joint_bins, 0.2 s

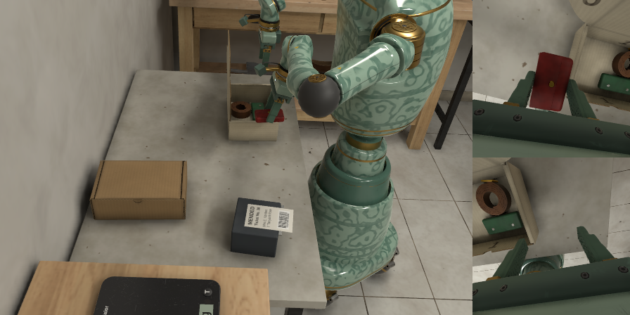R joints 106 44 -110 133 108 -90 116, 359 -161 137, 5 0 -100, 0 -100 0, 80. L joints 92 45 -99 140 96 -107 131, 368 159 136, 28 3 -96, 0 -100 -3, 51. Torso joints 317. Base. Camera 555 1323 911, -6 -78 -63, -100 5 5

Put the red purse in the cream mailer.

127 137 134 122 139 136 116 173 133 125 129 129 135 126 133 105 128 128 128 128
